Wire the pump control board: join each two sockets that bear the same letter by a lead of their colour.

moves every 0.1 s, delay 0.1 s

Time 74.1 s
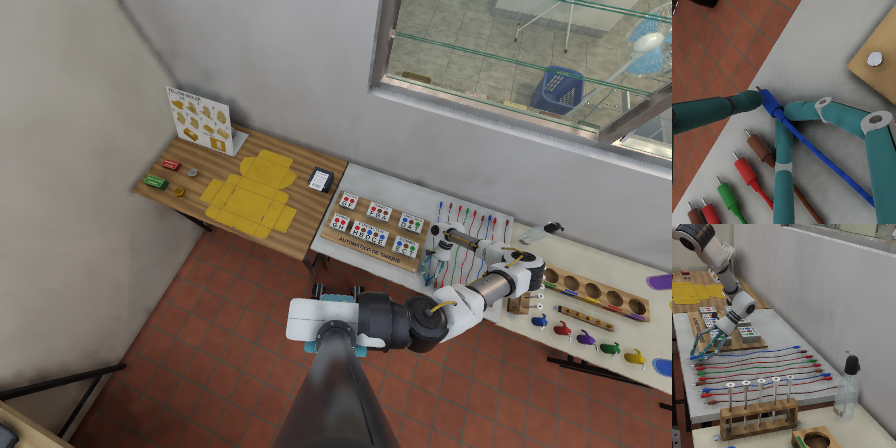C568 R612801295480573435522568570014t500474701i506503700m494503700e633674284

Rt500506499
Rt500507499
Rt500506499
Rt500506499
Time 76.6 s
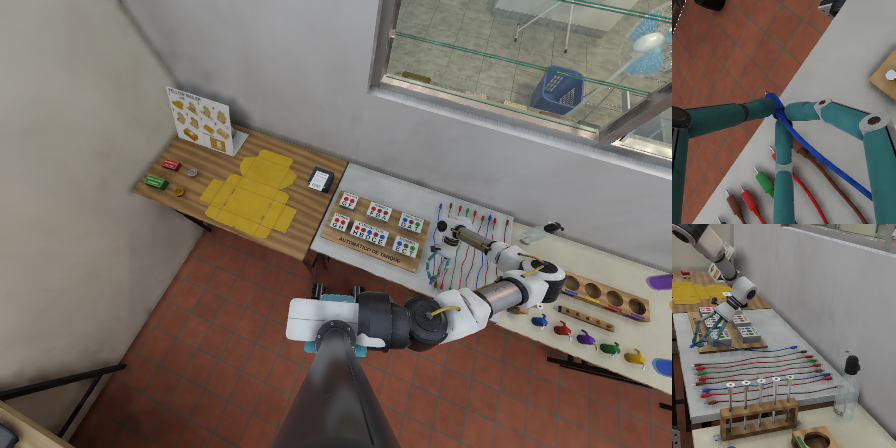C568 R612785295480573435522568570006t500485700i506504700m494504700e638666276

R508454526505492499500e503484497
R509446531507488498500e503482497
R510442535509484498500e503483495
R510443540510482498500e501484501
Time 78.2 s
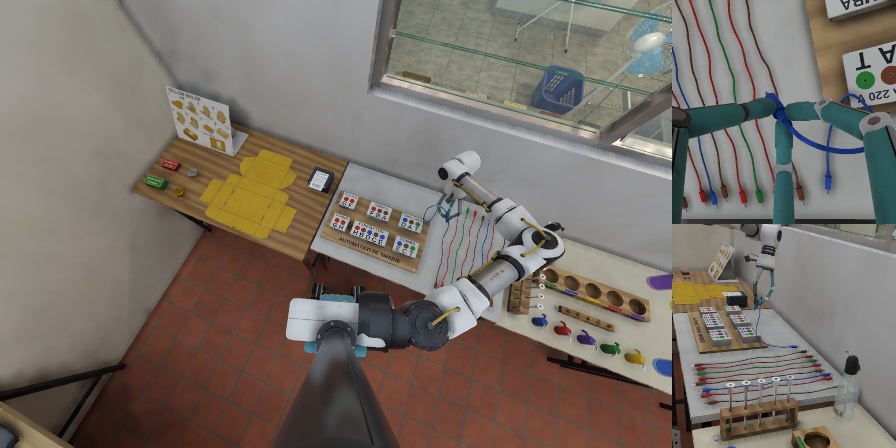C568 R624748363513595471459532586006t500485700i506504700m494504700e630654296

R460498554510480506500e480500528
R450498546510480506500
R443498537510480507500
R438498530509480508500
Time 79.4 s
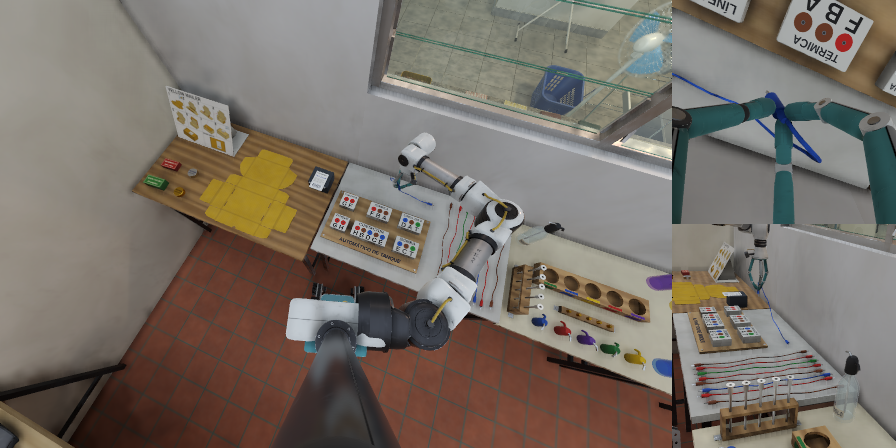C568 R570749401494600502410494543006t500485701i505504700m493503700e613657318

R446505468504480511500
R458506451503480512500
R470507440502480512500
R479508434502480512500
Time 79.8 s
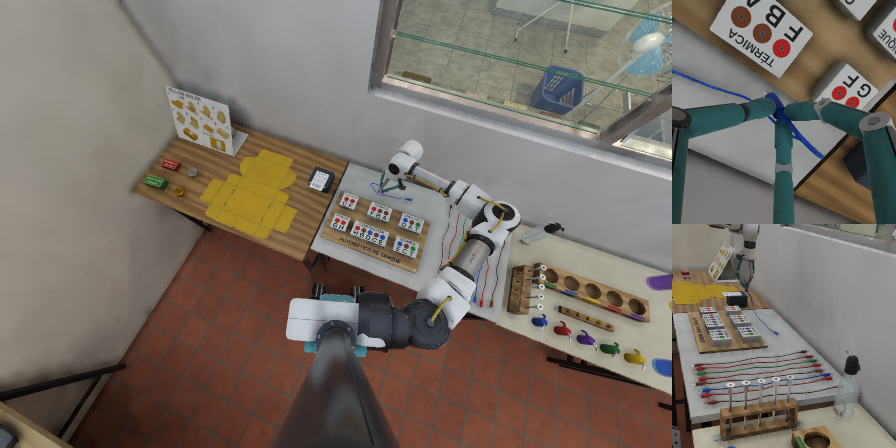C569 R551751394481598504404481521006t500485701i505504700m493503700e615660316

R484510432501480512500e531508461
R486515432500481512500e527509463
R487522435499483511500e521511468
R489534444499487508500
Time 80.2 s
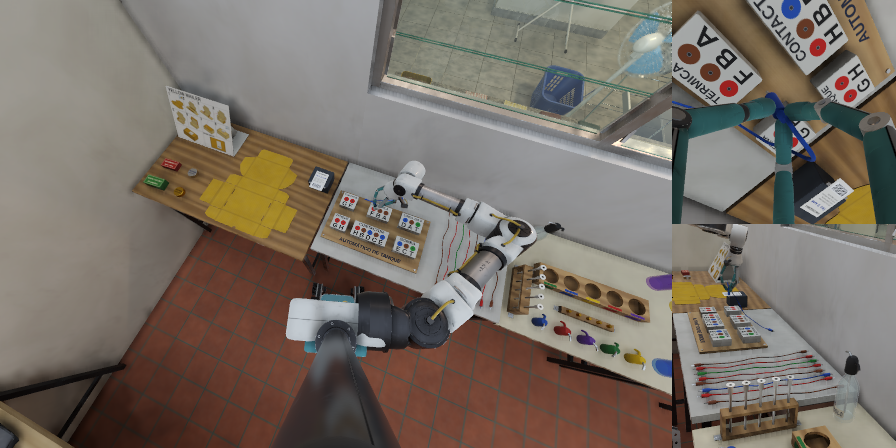C568 R544755373468595500405468499006t500485701i505504700m493503700e624663304

R491544457499491505500
R494549471499495503500
R496547484
R498536493
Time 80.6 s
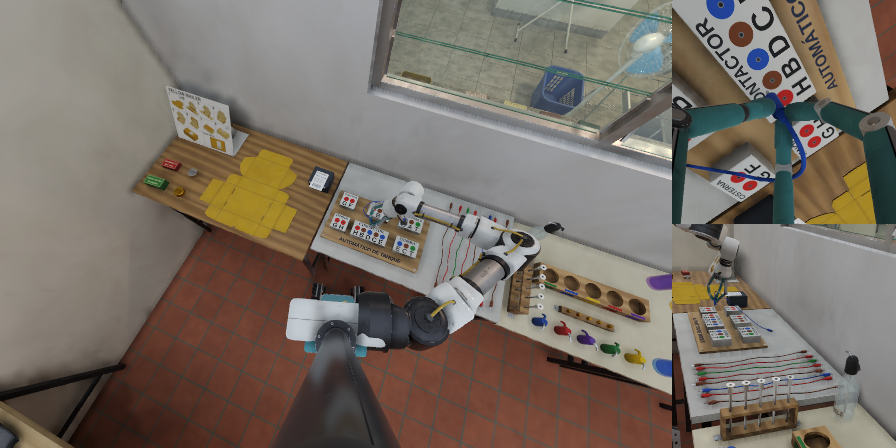C568 R541768357461592494409461488006t500485701i505504700m493503700e628669298

R498520497
hold
R499501499
R499499499
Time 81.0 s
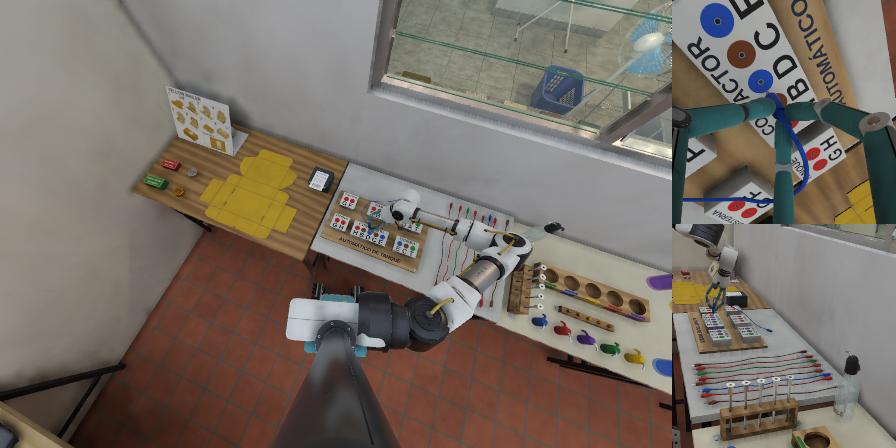C568 R540777355460592494409460487006t500485701i505504700m493503700e626673298

hold
R499499499
R500500498501500499500
R501502497502500498500
R501503497502500498500
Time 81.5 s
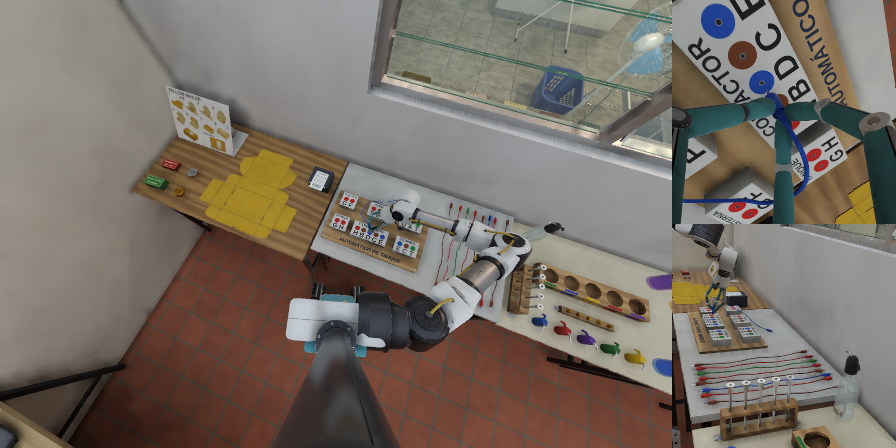C568 R541778355461592494409460487006t500485701i505504700m493503700e627673298

R502504497502500498500
R501504498
R500504498
R499504499
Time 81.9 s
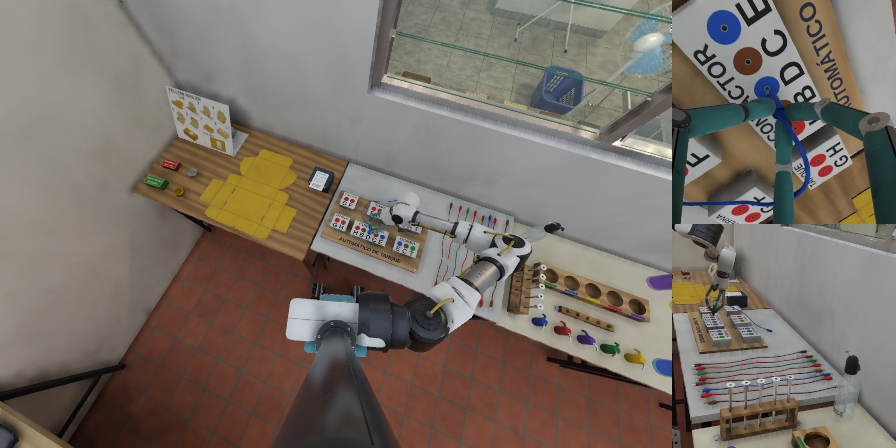C568 R541779355462593496408462486006t500485701i505504700m493503700e627674298

R498504500
R497503500
R497502500e498499503
R498502499
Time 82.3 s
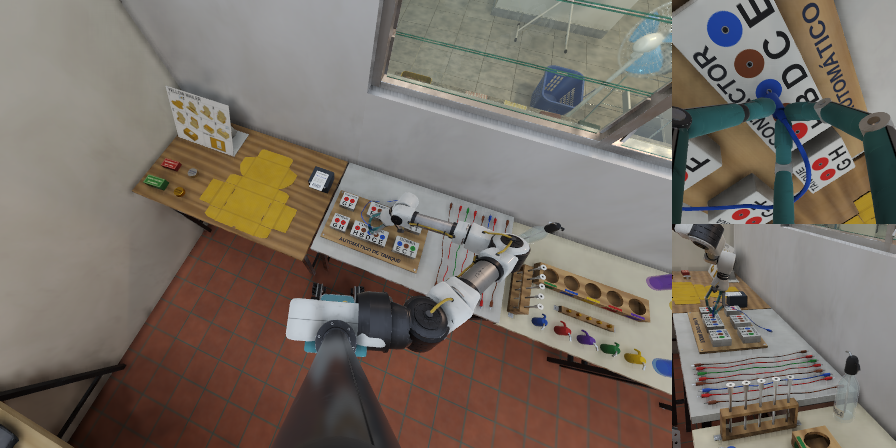C568 R541781355463593496408462486006t500485701i505504700m493503700e626675298

R498502499
R499502498
hold
hold
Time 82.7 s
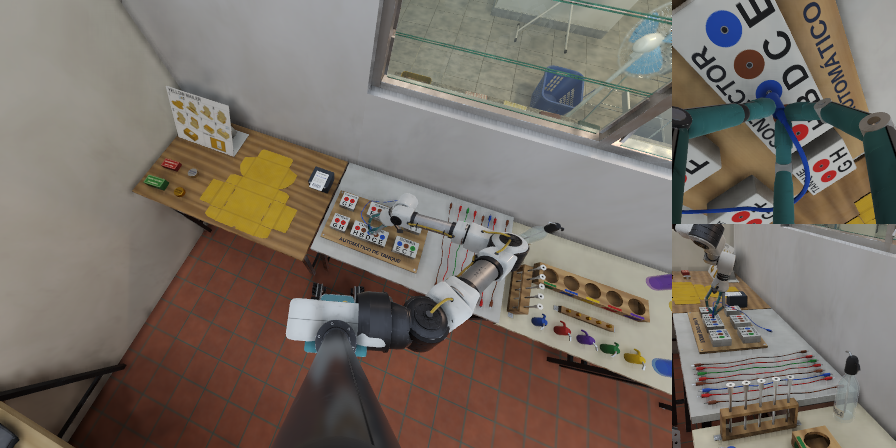C568 R541782355463593496408462486006t500485700i505504700m493503700e626675299

R499499499
hold
hold
R497499499501500493500
R496498499501500486500
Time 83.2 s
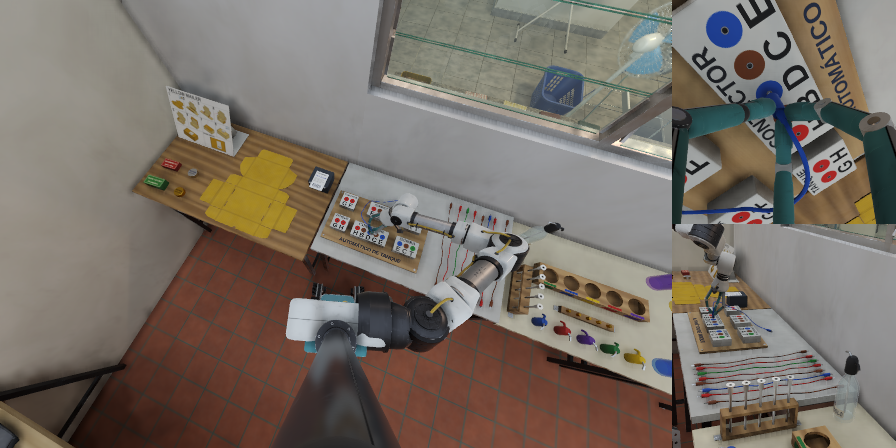C568 R541783355463593496408463486006t500485700i505504700m493503700e626675299

R494497499502500482500
R494497499502500480500
R495498499502500481500
R495498499502501482500
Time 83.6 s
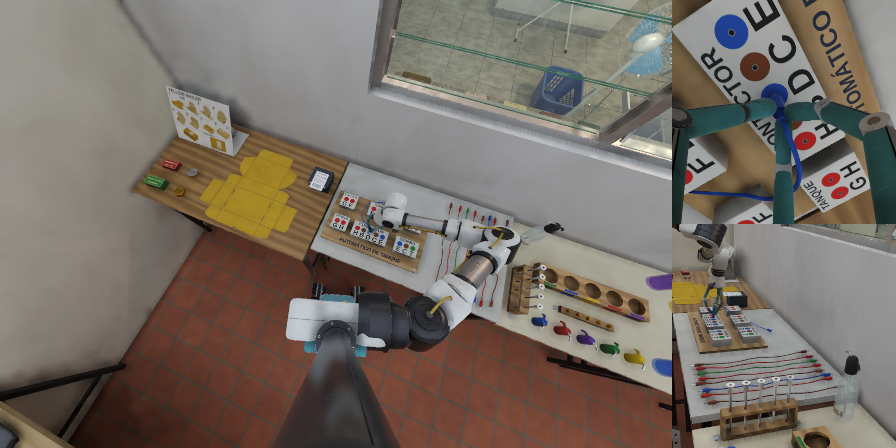C568 R541783355481598498403481486006t500486700i505504700m493503700e622675304

R496498500502501485500
R496499499502500487500
hold
hold
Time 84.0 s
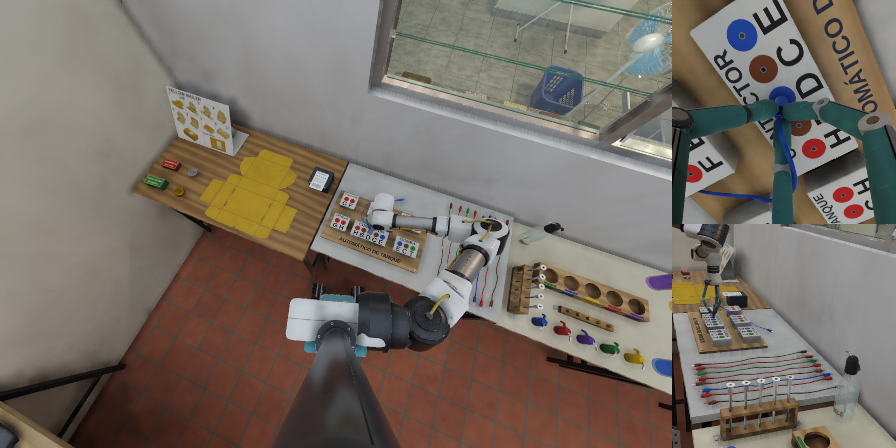C568 R541782355498600500401498486004t500488700i505502700m493502700e617676311

hold
hold
Rt500505499i501501499m502501499
Ri501502499m503502499
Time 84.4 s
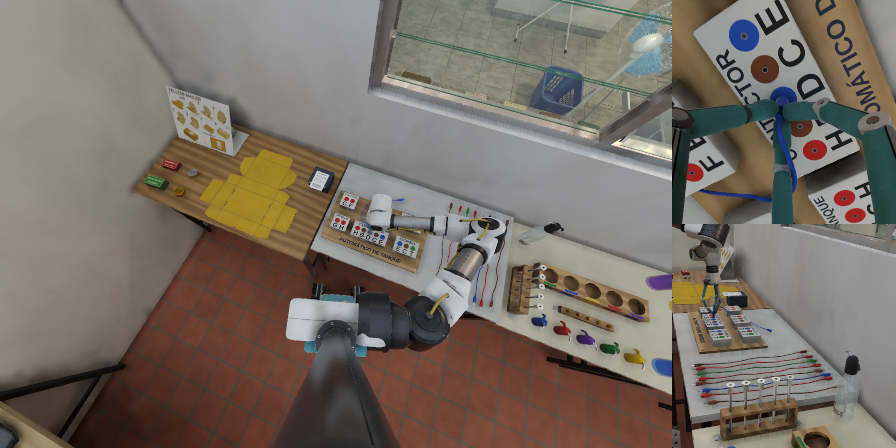C568 R541782355500600500401500486004t500488700i505502700m493502700e615676312

Ri502502499m505503498
Rt500505499i501500500m505500499
Rt500505499i500497500m505497498
Rt500505499i499495501m503494499
